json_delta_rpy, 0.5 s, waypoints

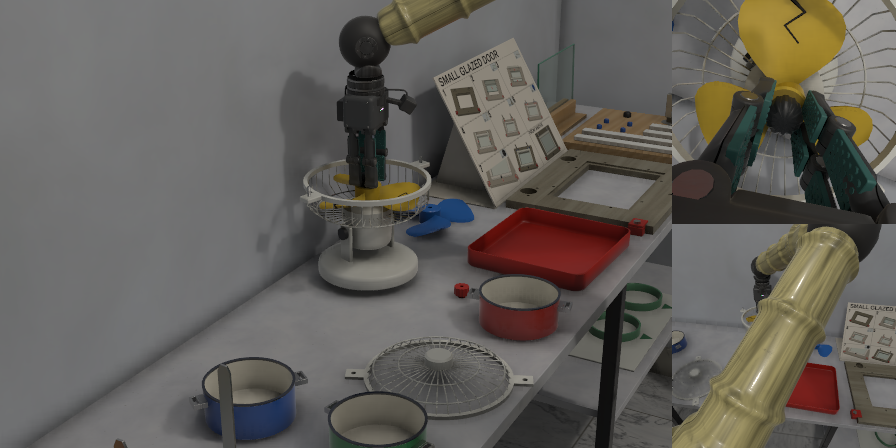R 817 -377 200, -1 -1 -100, 8 100 -1, 26. Camera 294 1286 822, 31 -87 -38, -95 -32 -2

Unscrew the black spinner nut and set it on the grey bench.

{"arm": {"position": {"x": -10.5, "y": 53.7, "z": 6.3}, "rotation": {"roll": 0.0, "pitch": -0.3, "yaw": -37.5}, "grip": 0.15}}
